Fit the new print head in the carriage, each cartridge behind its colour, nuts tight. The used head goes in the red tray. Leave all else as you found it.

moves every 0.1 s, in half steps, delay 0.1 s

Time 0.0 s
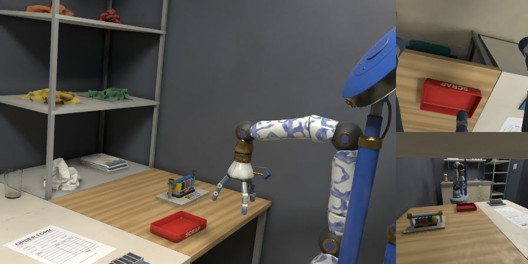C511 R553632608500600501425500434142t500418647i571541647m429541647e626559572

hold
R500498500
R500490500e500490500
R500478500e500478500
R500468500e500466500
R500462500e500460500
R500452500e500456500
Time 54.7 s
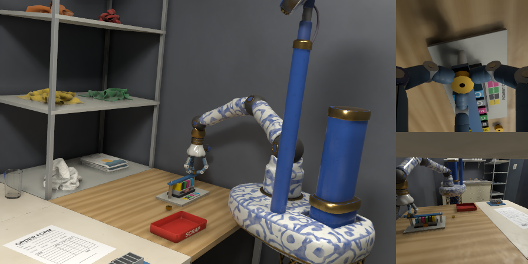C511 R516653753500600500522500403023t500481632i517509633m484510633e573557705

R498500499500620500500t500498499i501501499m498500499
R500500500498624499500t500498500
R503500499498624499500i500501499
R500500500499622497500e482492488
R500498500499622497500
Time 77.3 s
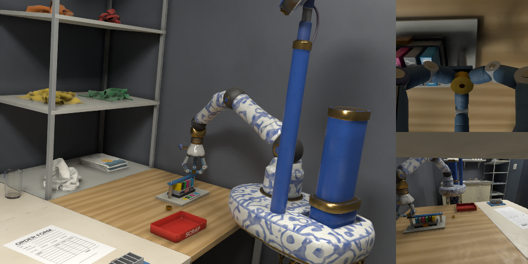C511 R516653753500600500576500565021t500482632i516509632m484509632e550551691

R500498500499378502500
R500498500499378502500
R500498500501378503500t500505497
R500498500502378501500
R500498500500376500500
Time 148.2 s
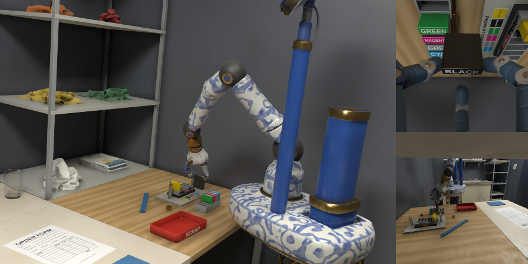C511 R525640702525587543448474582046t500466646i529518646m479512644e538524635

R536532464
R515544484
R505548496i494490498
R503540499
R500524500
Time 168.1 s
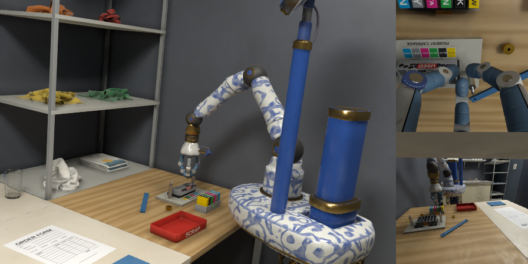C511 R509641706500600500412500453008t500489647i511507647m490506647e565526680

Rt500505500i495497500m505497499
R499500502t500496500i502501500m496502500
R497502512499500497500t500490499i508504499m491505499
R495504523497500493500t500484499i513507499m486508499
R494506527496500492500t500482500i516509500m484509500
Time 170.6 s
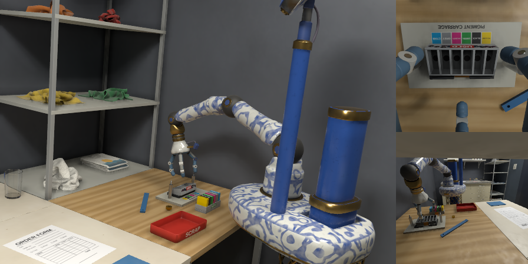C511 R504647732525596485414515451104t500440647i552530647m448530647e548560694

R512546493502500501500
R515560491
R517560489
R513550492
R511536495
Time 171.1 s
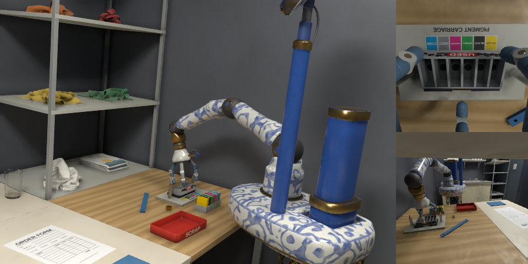C511 R507660730525596485414515451104t500440647i552530647m448530647e549563696

R507518497
R503506499
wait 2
Rt500504500i498499500m502499500
Rt500506500i496498500m504498500
hold
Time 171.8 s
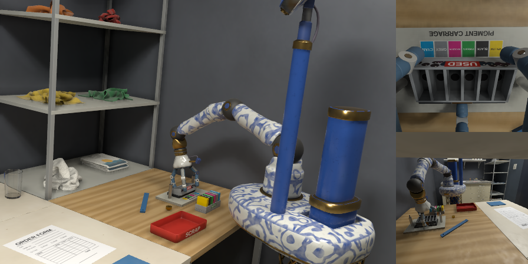C511 R508663729525596486414515451102t500442647i551530647m449530647e549563696

Ri496498500m504498500
Ri496497500m504497500
Ri496497500m504497500
Rt500502500i496497500m504497500
Rt500503500i496498500m499500500
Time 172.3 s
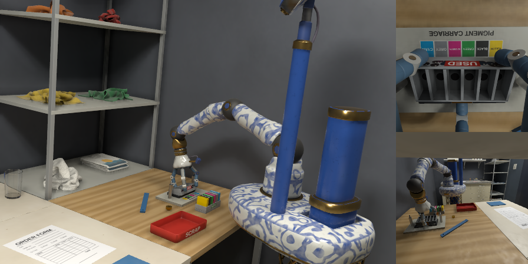C511 R508663729525596486414515451089t500446647i545526647m454526647e549563696

Rt500504500i496498500m499501500
Rt500505500i496498500
Rt500505500i496498500
Rt500505500i496498500
Rt500505500i496498500
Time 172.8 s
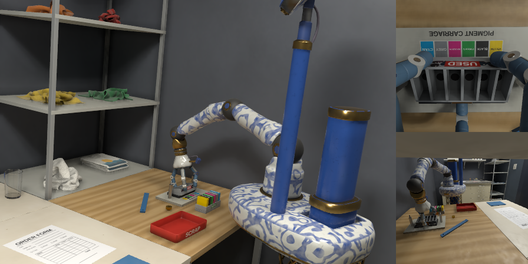C511 R508663729525596486414515451083t500453647i540523647m453527647e549563696

Rt500505500i496498500
Rt500505500i500500499
Rt500505500i501500500
Rt500501500i499500500
Rt500504499i493496499m507496500
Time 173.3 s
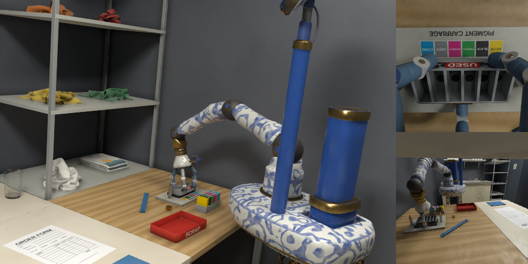C511 R508663729525596486414515451079t500458647i539522647m452528647e549563696

Rt500508498i487493497m513492499
Rt500511497i485492496m517490498
R500498500i488495498
R500484500t500511498i488497498m519488498
R500468500i489500498m517488498
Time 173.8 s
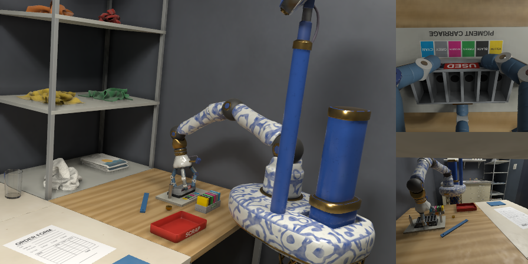C511 R508663729525596486414515451070t500462645i533516645m453528646e549563696

R500448500i488500498
R501434498i489501498
R502412494
R501400484
R504420450501502503500
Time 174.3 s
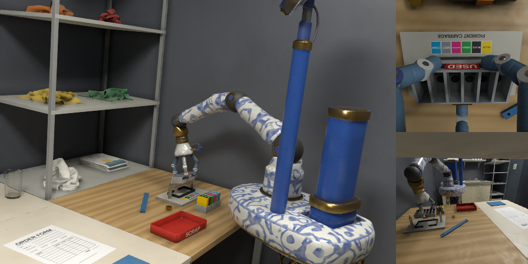C511 R508646729524596486414515451069t500463646i532517645m452528647e551554694

R510454416504502505500i489501498m517487498
R514488394504502508500
R513510389504502508500i489495497m519490498e525436462
R511522388504502508500
R512524386504502508500
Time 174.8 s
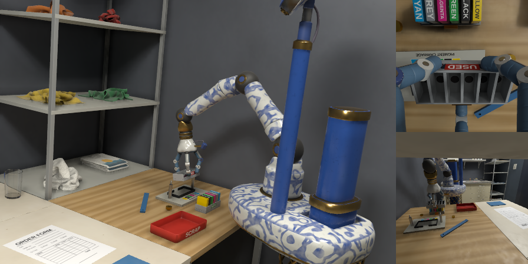C511 R510640705519598490412512453069t500463646i531516645m452527647e558533684

R512522386502500508500
R512522386502500508500
R511522388504502508500i490500498m518488498
R512522386504502508500
R513522389504502508500
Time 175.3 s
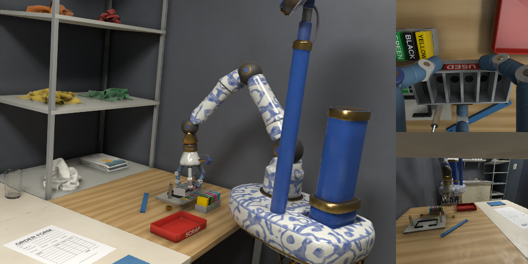C511 R513646676511599494411507455067t500464646i531514645m452528647e558523672

R513522389503502507500
R513522389503502507500
R513522389504500508500i489501498m518488498
R513522389503500509500
R512520393504502508500
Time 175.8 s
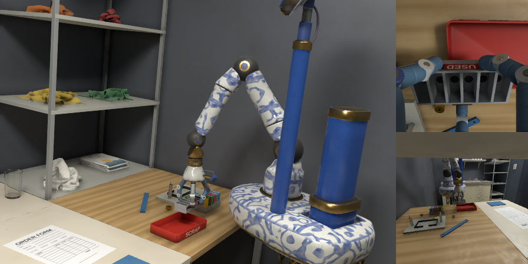C511 R516653644503600499410502456067t500464646i530515645m452527647e550518652

R512522417503502507500
R507522445
R503514473
R501504491500500500500
hold
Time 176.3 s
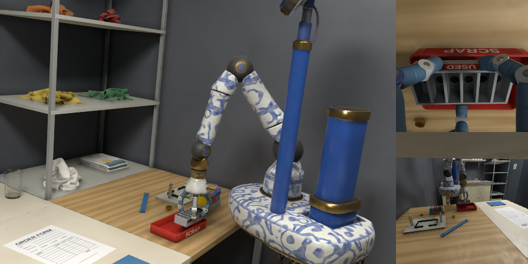C511 R517657631500600500410500457067t500464646i530515645m452527647e545519641

Ri489502498m518488498
R496500502
R481502511
R462506521500502500500
R459520523i491497497m520490498
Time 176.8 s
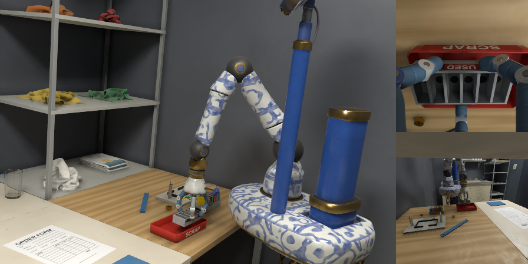C511 R514658633500600500410500457067t500464646i529515645m451527646e544520643

R466534519
R481540511
R494540506
R500532500
R501520498
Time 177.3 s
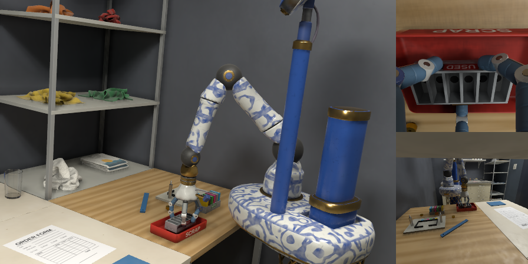C511 R509667635500600500410500457067t500464646i530513645m452528646e536527644

R500508500i490500498m518488498
hold
hold
R500502500t500503499i495500499m509494500
Rt500501500i500499500m501500500
Rt500499500i501500500m499501500
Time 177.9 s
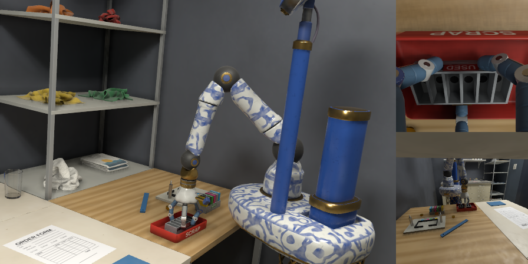C511 R509669635500600500410500457067t500465645i530513645m451528647e534529643

Rt500498500i502501500m499501500
Rt500497500i502502500m499500500
Rt500497500i503503500m498501500
Rt500487501i511509501m493504500
Rt500482501i517513502m489507500
Rt500481501i517513502m489506500
Rm492505500
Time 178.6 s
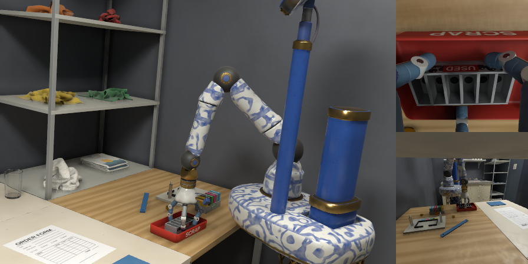C511 R509669635500600500410500457096t500448647i543523647m442533647e534529643

Ri506505500m495503500
Rm496502499
R500488500
R500468500m499500500
R502450501
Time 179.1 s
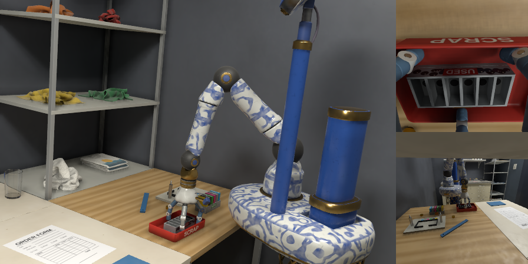C511 R509668635500600500410500457113t500440647i552530647m435537647e535529643

R502444501m503499500
R503448507m504498500
R508454517m505498500
R519468544m504498500
R533484574m504498500
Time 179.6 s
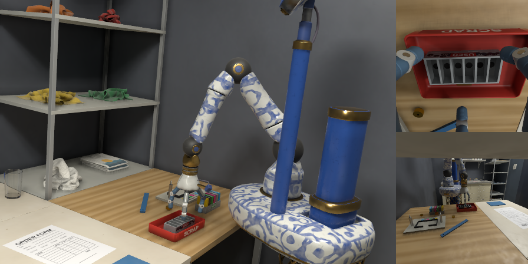C511 R510655637500600501410500457111t500440647i552530647m439535647e545520646

R540496596500498500500m504497500
R545498603500496500500m504497500
R544498605m504497500
R545498606500498500500m504498500
R545500606
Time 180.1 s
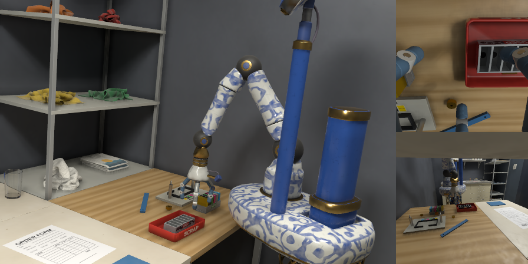C511 R521653663499600500410500456106t500440647i552530647m445531647e559518663

R544500605500498500500m502499500
R545498603501498498500
R545498603501498498500
R540498593502498501500
R531500573502498501500
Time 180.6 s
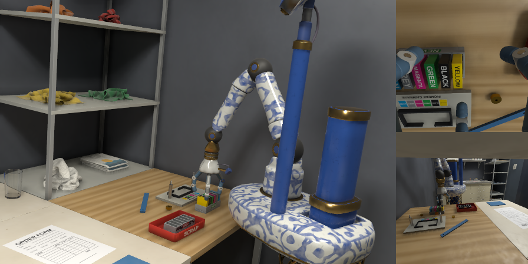C511 R533653690500600499411500454104t500440647i552530647m447530647e572520677

R521500545
hold
R501498503
hold
hold
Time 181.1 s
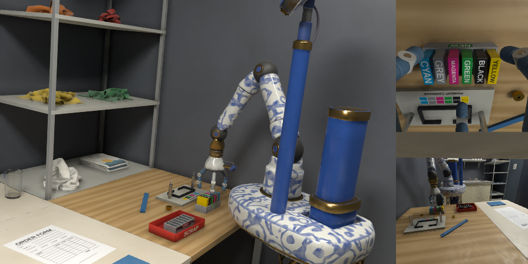C511 R536653698500600500412500453104t500440647i552530647m447530647e575521679

R502524501
R502546504
R502560504
R502560501
R501550498
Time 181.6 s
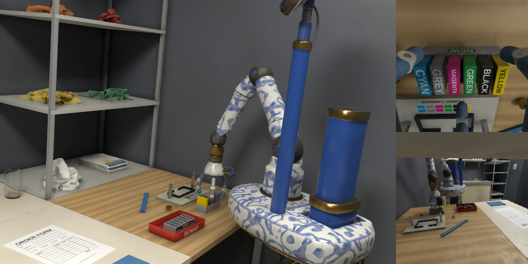C511 R537662699500600500412500453104t500440647i552530647m447530647e568528684

R500536500
R500518500
hold
hold
R500500500t500502500i498499500m503499500
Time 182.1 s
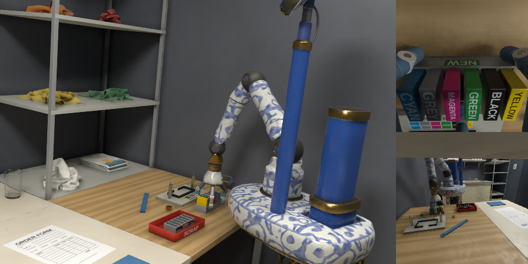C511 R537669699500600500412500453104t500440647i552530647m447530647e565531686

R500502500t500504500i496498500m505497500
R500502500
R500498500t500503500i496498500m504497500
R500486500t500502500i496498500m505497500
R500470500t500502500i496498500
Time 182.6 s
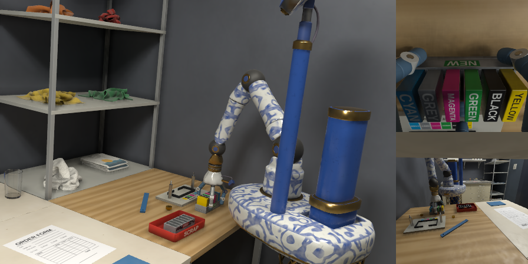C511 R537669699500600500412500453094t500444647i548528647m452527646e565530685

R498448503t500502500i496498500m505498500
R490432512t500503500i496498500m505498500
R466434533498498499500t500503500i496498500m504497500
R444446556t500504500i496498500m504497500
R430456571t500504500i501500500m504497500
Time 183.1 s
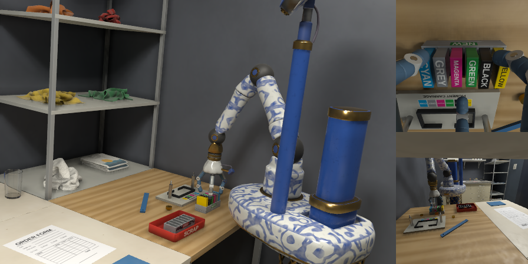C511 R534656702500600500412500453084t500447647i543525647m459524646e572524682

R428462573t500505500i502501500m504498500
R427464574t500505500m504498500
R426468573502498501500t500505500m504498500
R428476573t500505500m504498500
R436488565t500505500m504498500
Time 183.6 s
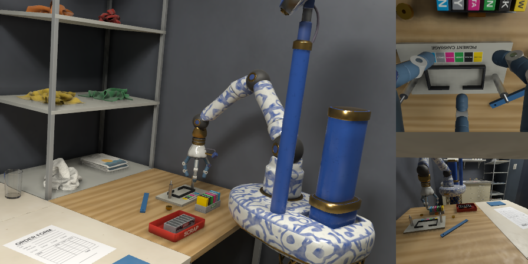C511 R515645721500600499412500452076t500454647i543525647m464521647e569532688

R458518542t500505500m504498500
R483548518t500505500m504497500e485542523
R498560503t500505500m504497500
R502558501t500506500m504497500
R498550499t500506500m504498500
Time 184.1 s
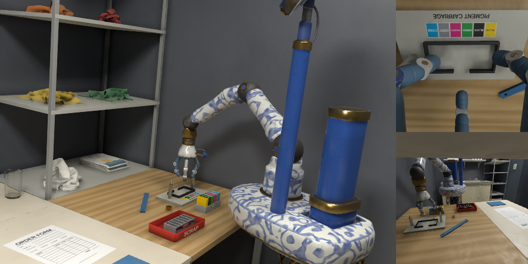C511 R506653730500600500412500452065t500463647i543525647m470517647e562545695

R500542500t500506500m504498500
R503524499t500506500m504498500
R501508498t500506500m504498500
Rt500506500m504498500
Rt500506500m504498500
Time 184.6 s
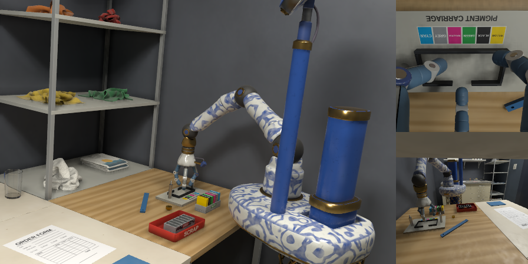C511 R506660730500600500412500452055t500472647i543525647m476514647e561548696

Rt500506500m504498500
Rt500506500m504498500
R500494500t500489500i486492500m492505500
R500472500t500482500i491495500m486508500
R505450496t500477500i498499500m482510500
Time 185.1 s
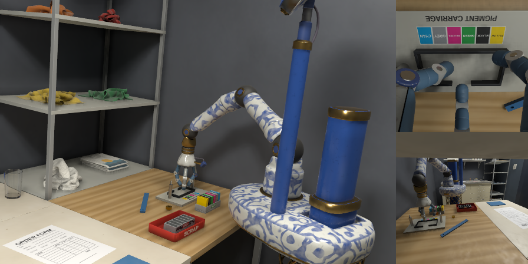C511 R506660730500600500412500452047t500477647i542524647m479512647e561548696

R520436480t500480500i509505500m482510500
R540438461t500481500i514508500m483510500
R557460442t500484500i514508500m485509500
R567484431t500490499i509505499
R572498427498502499500
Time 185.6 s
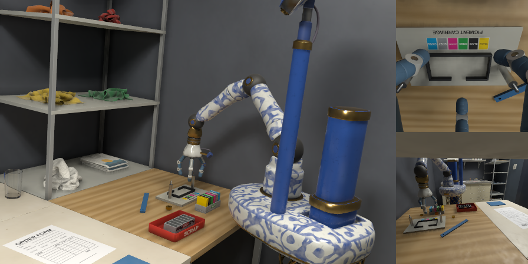C511 R515647721500600501412500452098t500443647i549528647m451528647e570531688

R574502427
R573502426
R569502431
R555502445
R539502463
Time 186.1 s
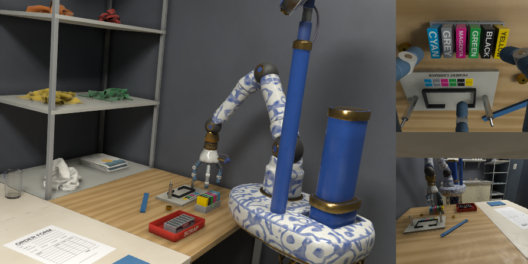C511 R532647704500600501412500453104t500440646i552530646m448530647e576521680

R519502482
hold
hold
R500504500
R500522500
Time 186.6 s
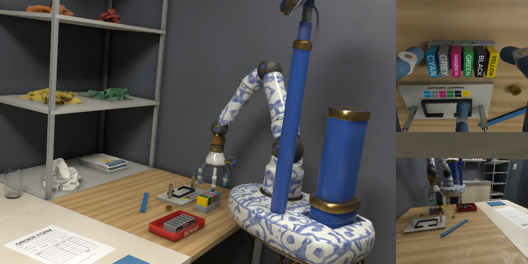C511 R537648699500600500412500453104t500440646i552530646m448530647e578518677

R498544499500502500500
R498558499
R500562500
R500560500500500500500
R500556500
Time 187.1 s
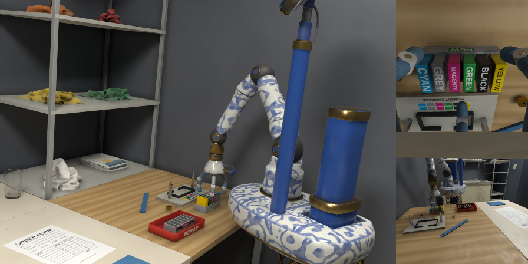C511 R537660699500600500411500453104t500440646i552530646m448530647e570527684

R500544500
R502530501
R502514501
R500504500
hold
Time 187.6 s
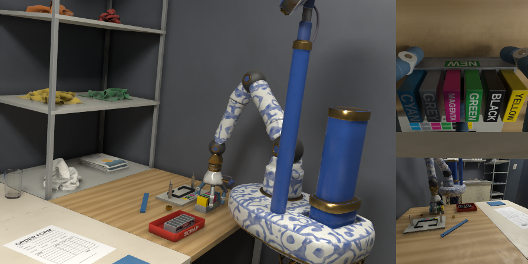C511 R537669699500600500412500453104t500440646i552530646m448530647e565531686

hold
Rt500506500i497498500m502499499
Rt500508500i495497500m504498499
Rm504498500
Rt500502500i495497500m505497500
Ri495497500m505497500
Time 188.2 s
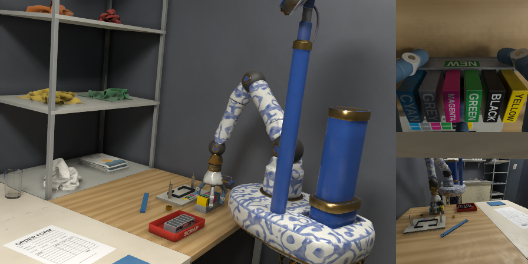C511 R537669699500600500412500453093t500447646i547527646m452528646e565531686

Ri495497500m505497500
Rt500501500i495497500m500500501
Rt500504500i495498500m499500500
Rt500505500i495498500
Rt500505500i501501500
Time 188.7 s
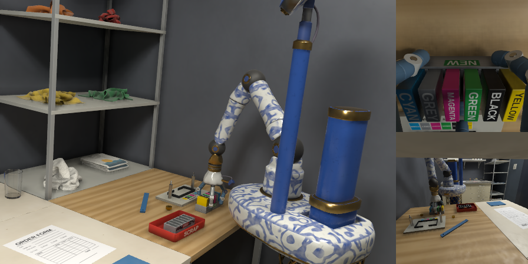C511 R537669699500600500412500453086t500448646i542524646m454527647e565531686

Rt500505500
Rt500505500
Rt500505500
Rt500505500
Rt500501500i497499500m503498500
